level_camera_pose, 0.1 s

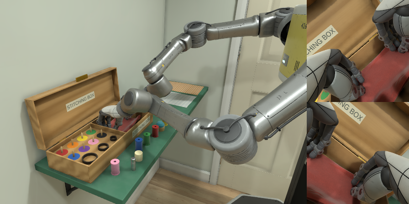R -117 472 937, -28 95 11, -89 -30 34, 4, tips 17 41 134, 25 61 136, 6 61 136, -11 62 132. L -164 473 812, -19 97 13, 81 22 -55, 6, tips 17 -40 134, 24 -62 135, 6 -62 135, -11 -63 132. Base. Camera 498, 1 39 92, 100 -3 0
R471618484472595511411470534004t500500500i500500500m500500500r500500500 L459618453481597513581522445006t500500500i500500500m500500500r500500500 B500500500

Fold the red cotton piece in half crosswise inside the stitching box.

R472618483474596509409473533007t499496501r500501500 L460618452482598512581522445007t500502500
